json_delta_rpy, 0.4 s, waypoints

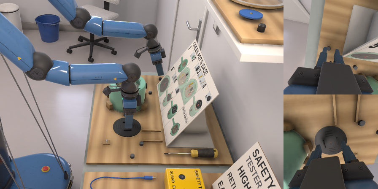R 590 -61 55, 0 0 -100, 24 -97 0, 62. L 689 323 67, 32 6 -95, 18 -98 0, 25. Base. Camera 710 -992 870, -6 81 -59, 99 13 7

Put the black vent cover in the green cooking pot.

{"right": {"position": {"x": -0.2, "y": -0.2, "z": 0.2}}, "left": {"position": {"x": 6.8, "y": 6.7, "z": -8.1}, "rotation": {"roll": 0.6, "pitch": -1.0, "yaw": -0.1}}, "base": {"forward": 0.0, "left": 0.1, "turn_left": 0.0}}
